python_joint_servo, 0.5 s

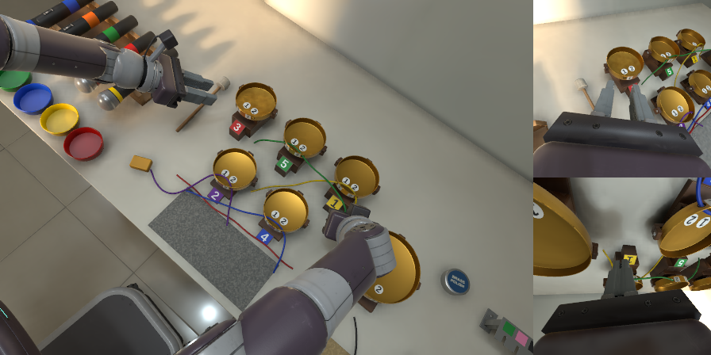R joints 8 66 -5 62 29 37 -56, 702 -213 90, 43 23 -87, -47 88 0, 2. L joints 12 41 25 73 100 34 52, 678 191 130, 71 -41 -57, -50 -87 1, 30. Torso joints 665. Camera 401 -199 749, 34 22 -91, 71 -69 10
right.servo_j([0.139, 1.148, -0.092, 1.077, 0.503, 0.640, -0.983])
right.gripper.move(0.002)
left.servo_j([0.203, 0.714, 0.441, 1.272, 1.738, 0.590, 0.907])
left.gripper.move(0.030)
torso.move(0.665)

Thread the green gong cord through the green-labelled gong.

right.servo_j([0.139, 1.152, -0.093, 1.072, 0.500, 0.644, -0.980])
right.gripper.move(0.013)
